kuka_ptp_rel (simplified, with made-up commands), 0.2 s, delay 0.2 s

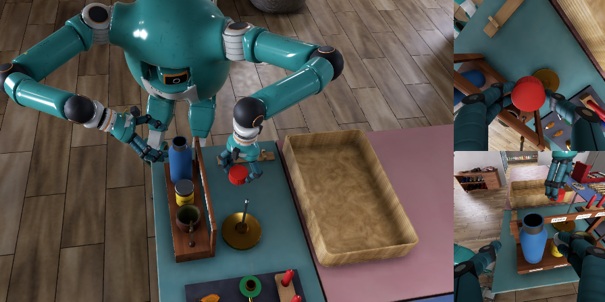R joints 101 55 -55 104 121 -56 49, 464 64 216, -19 81 -55, 97 23 0, 92, tips 0 -55 145, 12 54 147, -12 54 147. L joints 129 85 -88 101 -72 90 105, 517 295 196, 1 -1 -100, 47 88 0, 43, tips 0 30 145, 12 -29 146, -12 -31 147. Torso joints 353. Base. Camera 1151 300 1069, -63 -4 -78, -15 99 6

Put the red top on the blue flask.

R: PTP_REL {A1 -12.97, A2 -4.67, A3 6.47, A4 -0.95, A5 5.89, A6 3.01, A7 -13.33}
R: GRIP(92.7)
L: PTP_REL {A1 4.57, A2 -4.96, A3 1.23, A4 0.01, A5 3.02, A6 2.37, A7 10.48}
L: GRIP(28.0)
SET_torso({t1 -1.2})
